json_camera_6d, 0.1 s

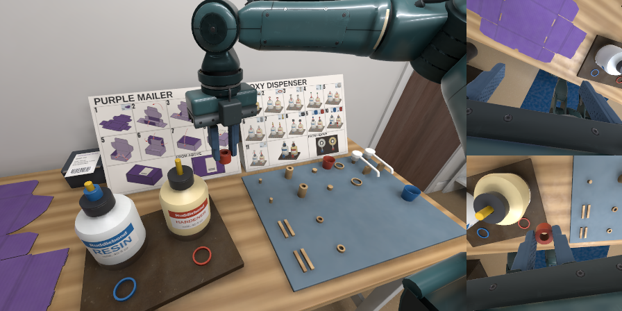R -17 -9 410, 2 81 59, 91 -25 32, 24. L -542 -27 145, 0 81 59, 88 -28 38, 110. Base. Head -19 36. Camera 487, 0 -80 -59
{"right": {"position": [-0.017, -0.009, 0.410], "rotation": [-0.409, -0.533, 0.741, 0.912, -0.252, 0.322], "gripper": 0.024}, "left": {"position": [-0.542, -0.027, 0.145], "rotation": [-0.472, -0.521, 0.711, 0.882, -0.279, 0.381], "gripper": 0.110}, "base": [0.000, 0.000, 0.000], "head": [-0.328, 0.637]}

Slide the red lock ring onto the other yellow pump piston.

{"right": {"position": [-0.064, -0.019, 0.405], "rotation": [-0.434, -0.530, 0.729, 0.901, -0.261, 0.347], "gripper": 0.019}, "left": {"position": [-0.542, -0.027, 0.145], "rotation": [-0.472, -0.521, 0.711, 0.882, -0.280, 0.380], "gripper": 0.110}, "base": [0.000, 0.000, 0.000], "head": [-0.326, 0.636]}
